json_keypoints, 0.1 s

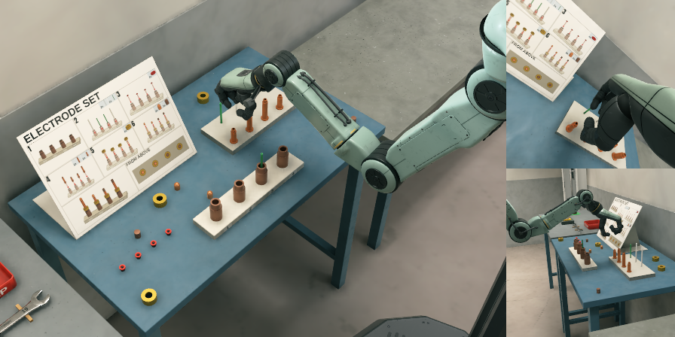R 712 -166 142, 8 -4 -100, 94 -32 9, 10, tips 22 36 129, 23 77 131, 8 52 90, -14 49 80. Base. Camera 103 1056 1402, 28 -62 -74, -91 -41 0
{"arm": {"points": [701.9, -161.1, 261.7, 698.0, -161.5, 140.8, 726.1, -170.9, 143.6], "thumb": [22.2, 35.6, 128.7], "index": [23.5, 76.9, 130.7], "middle": [8.3, 52.1, 89.8], "ring": [-13.8, 48.5, 80.0]}, "base": [0.0, 0.0, 0.000]}

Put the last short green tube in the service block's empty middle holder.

{"arm": {"points": [741.6, -194.7, 254.5, 738.8, -194.8, 133.6, 766.5, -204.1, 136.6], "thumb": [22.3, 35.4, 128.7], "index": [23.5, 76.7, 130.7], "middle": [8.2, 52.0, 89.8], "ring": [-13.7, 48.5, 80.1]}, "base": [0.1, 0.0, 0.000]}
